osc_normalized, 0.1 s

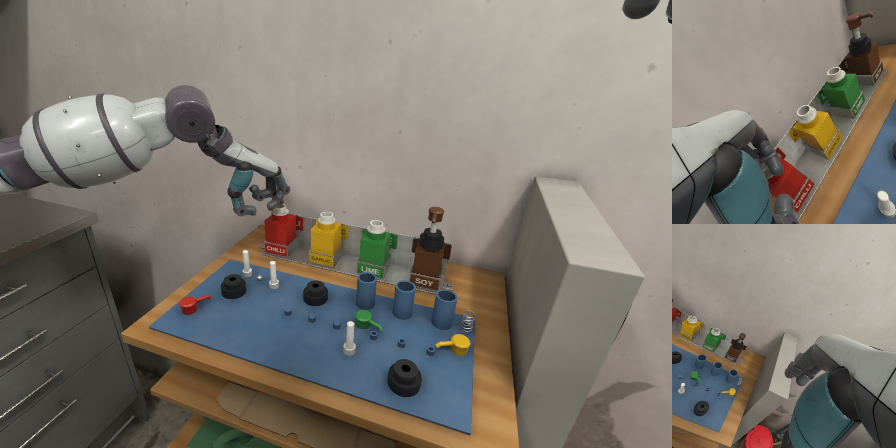R 520 -330 510, 0 0 -100, 100 0 0, 119, tips 21 -14 152, 30 130 154, 6 130 155. L 837 207 134, 1 0 -100, -93 38 -1, 13, tips 24 -35 133, 26 -82 135, 9 -54 93. Camera 255 -270 472, 80 40 -44, 46 -89 2

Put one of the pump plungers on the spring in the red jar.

[0.000, 0.000, 0.000, 0.000, 0.000, 0.000, -1.00, 0.000, 0.000, 0.000, 0.000, 0.000, 0.000, 0.000, 0.000, 0.000, -0.108, 0.003, -0.062, 0.000, 0.006, 0.048, 0.78, 0.000, 0.000, 0.000, 0.000, 0.000, 0.000, 0.000, 0.000, 0.000]
